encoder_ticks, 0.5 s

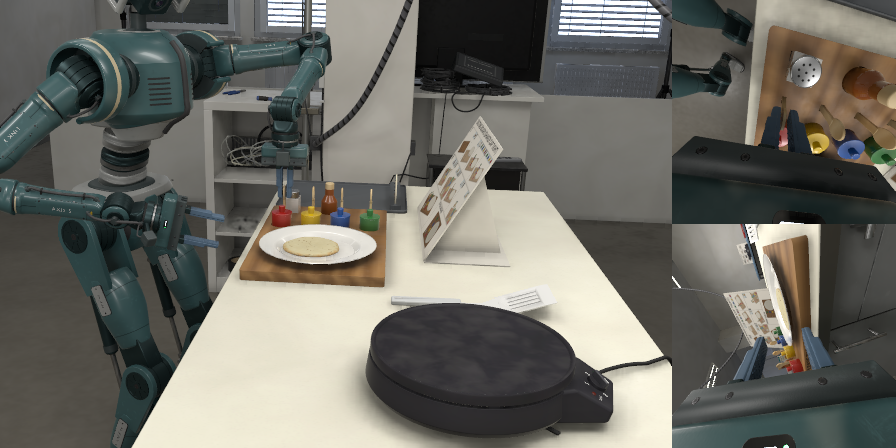R joints -37 44 -6 130 46 -6 74, 362 -197 921, 83 51 -24, -20 -12 -97, 50. L joints 101 31 -117 117 -91 67 13, 372 104 937, 0 0 -100, 94 33 0, 11. Torso joints 445. Base. Camera 1208 -1494 1432, -38 87 -30, 91 41 3
1625,2549,1983,3522,2567,1982,2891,50,3200,2404,712,3376,1016,2805,2191,11,445,0,0,2048

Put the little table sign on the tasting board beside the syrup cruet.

1626,2548,1983,3522,2567,1982,2891,50,3254,2440,755,3388,1087,2859,2149,26,445,0,0,2048
